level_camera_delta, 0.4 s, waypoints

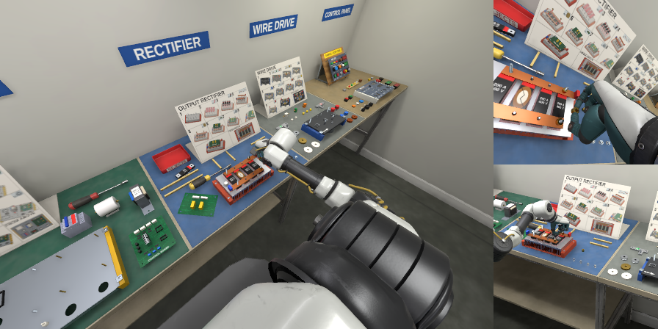R 63 592 559, -2 100 3, -41 -3 91, 3, tips 17 33 106, 18 57 108, 7 45 63, -10 42 57, -22 41 51. Base. Head -39 48. Camera 698, 0 75 67, 100 0 0

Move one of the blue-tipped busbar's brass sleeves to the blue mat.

R569537573500508500497t500505498i501493496m500501499r500500500l500500500 B500500500
